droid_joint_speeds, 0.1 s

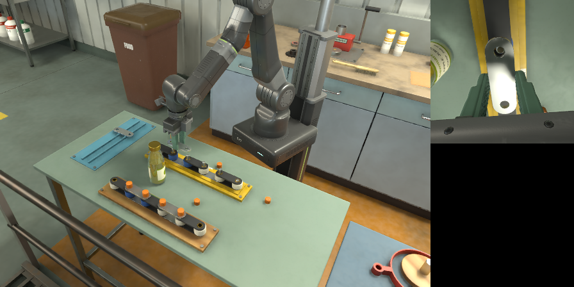R joints 0 32 98 0 51 73, 492 -64 962, 0 -1 -100, -95 -31 0, 30. Torso joints 478. Base. Camera 1015 736 1689, -52 -60 -61, -77 64 3

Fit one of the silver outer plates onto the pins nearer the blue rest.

[-0.03, 0.04, 0.03, 0.02, -0.06, 0.06, 1.00, 0.000, 0.000, 0.000, 0.00]
